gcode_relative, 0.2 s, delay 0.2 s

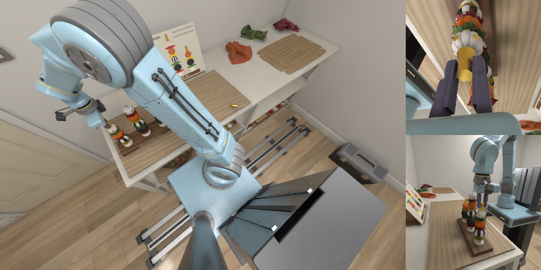R 477 298 232, 0 0 -100, 100 -1 0, 17. Camera -9 147 701, 37 -27 -89, -58 -81 0

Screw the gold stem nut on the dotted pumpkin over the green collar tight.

G91 G1 X0.0 Y0.5 Z0.0 A0.0 B-0.1 C-0.7 S10.0
